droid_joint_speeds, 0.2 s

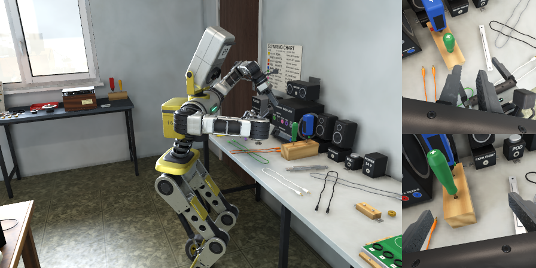R joints 86 -2 -99 108 23 -75 -90, 414 182 160, 72 48 -50, 55 -83 0, 110. L joints 143 64 -107 135 -85 83 70, 376 218 313, 57 0 -82, 0 -100 0, 23. Torso joints 333. Base. Camera 502 -1377 698, -30 90 -33, 95 30 -4

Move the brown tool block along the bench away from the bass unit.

[-0.34, -0.33, -0.33, -0.59, -0.53, 0.42, 0.12, 0.00, 0.00, 0.00, 0.00, 0.00, 0.00, 0.00, 0.00, 0.79, 0.000, 0.000, 0.000, 0.00]
